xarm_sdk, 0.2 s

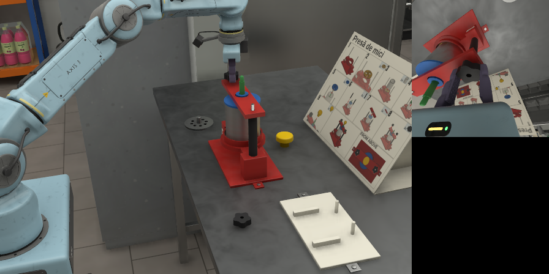R 646 361 206, 0 0 -100, 27 96 0, 36. Base. Camera 309 -951 736, 17 87 -47, 97 -22 -5
arm.set_servo_cartesian([645.5, 360.8, 205.6, 179.8, 0.0, 164.6])
arm.set_gripper_position(428)
base.move(0.0, 0.0, 0.0)

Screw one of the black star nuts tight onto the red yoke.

arm.set_servo_cartesian([650.9, 356.2, 204.6, 180.3, -0.2, 137.1])
arm.set_gripper_position(0)
base.move(0.0, 0.1, 0.0)
